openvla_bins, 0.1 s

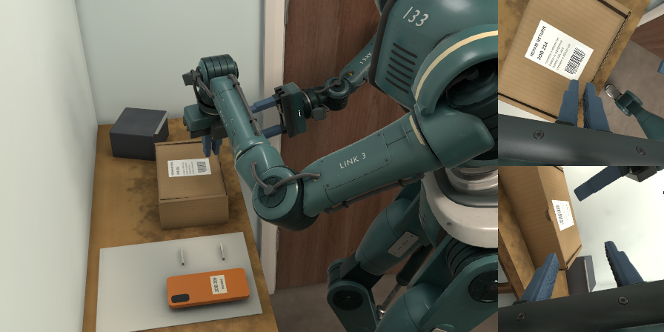R 6 -93 1275, -92 35 -16, -19 -78 -60, 60. L -78 -35 1193, -10 64 76, 91 -25 33, 8. Base. Camera 1571, 0 -81 -59

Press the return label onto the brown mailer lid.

128 128 128 128 128 128 139 138 125 114 126 129 129 112 128 128 128
